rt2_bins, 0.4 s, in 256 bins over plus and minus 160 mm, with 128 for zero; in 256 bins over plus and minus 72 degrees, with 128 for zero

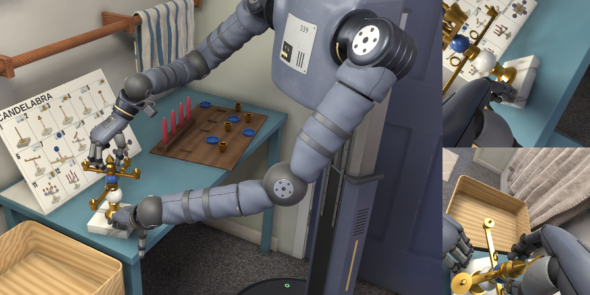R 547 -186 198, 0 0 -100, 98 21 0, 24, tips 13 26 124, 24 64 125, 6 65 125, -10 43 56, -22 42 51. L 527 -68 32, 12 -15 -98, -13 98 -17, 96, tips 15 12 123, 22 -106 124, 4 -106 125, -13 -107 122, -28 -104 102. Base. Camera 735 935 882, -36 -79 -49, -91 40 3

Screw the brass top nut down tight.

0 128 128 127 128 128 180 166 130 127 128 127 133 128 128 132 128 128 126 134 129 126 132 128 128 128 128 128 128 0 128 128 128 128 128 128 128 128 128 128 128 128 128 128 128 128 128 128
